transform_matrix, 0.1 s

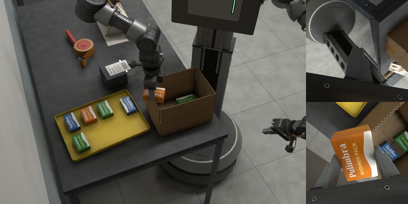R 434 -169 264, 3 6 -100, -100 -8 -3, 56. L 367 319 83, -27 -64 -72, 7 -76 65, 0. Base. Camera 1387 128 1397, -61 -19 -77, -28 96 -2
right matrix: 0.085 -0.996 0.030 0.434 -0.995 -0.083 0.059 -0.169 -0.056 -0.035 -0.998 0.264; gripper: 0.056
left matrix: 0.962 0.066 -0.266 0.367 -0.125 -0.760 -0.637 0.319 -0.244 0.646 -0.723 0.083; gripper: 0.000
base: 0.000 0.000 0.000

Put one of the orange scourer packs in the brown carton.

right matrix: 0.413 -0.911 0.017 0.382 -0.909 -0.411 0.066 -0.124 -0.053 -0.043 -0.998 0.269; gripper: 0.050
left matrix: 0.962 0.065 -0.266 0.367 -0.124 -0.760 -0.637 0.319 -0.244 0.646 -0.723 0.083
